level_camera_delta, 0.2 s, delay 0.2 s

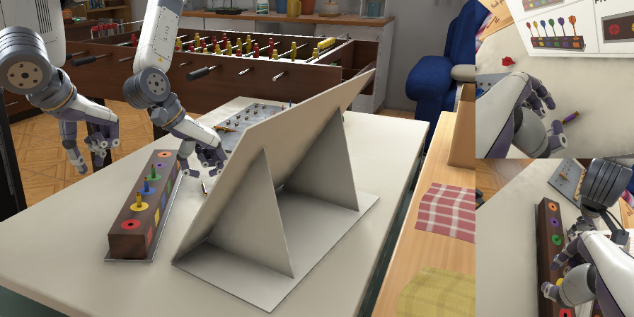R -255 314 715, 0 100 0, 50 0 87, 10, tips 15 29 124, 15 64 125, 6 43 74, -10 40 66, -22 39 60. L -73 418 869, 0 100 0, -98 0 -20, 8, tips 18 -30 107, 18 -64 108, 6 -43 74, -10 -40 66, -21 -39 59. Base. Camera 448, 0 40 92, 100 0 0

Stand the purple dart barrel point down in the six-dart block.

R500500500500500500499t500500500i500500500m500500499r500500500l500500500 L500531500500499500499t500500500i500500500m500500500r500500499l500500500 B500500500
